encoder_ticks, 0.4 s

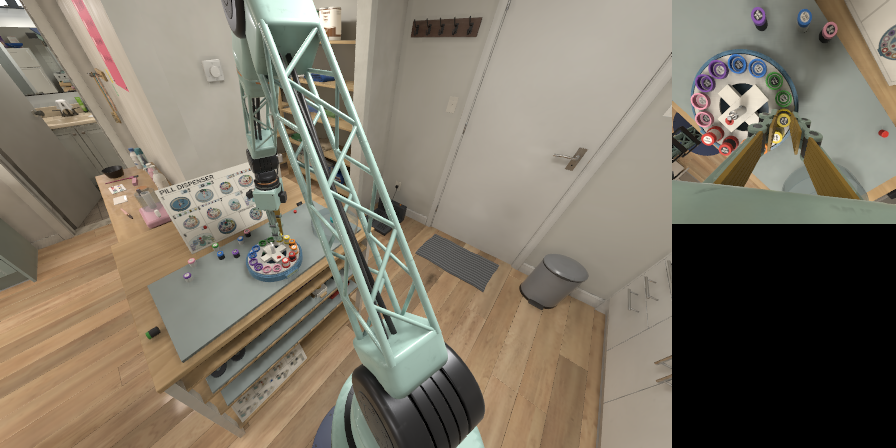R joints 14 39 109 0 32 -58, 741 -181 93, 0 0 -100, 69 -73 0, 25. Torso joints 166. Base. Camera 41 150 746, 55 -54 -64, -70 -71 0
2211,2497,3286,2051,2409,1388,25,166,0,0,2048

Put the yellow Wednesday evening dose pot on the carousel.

2212,2498,3287,2052,2407,1387,36,166,0,0,2048
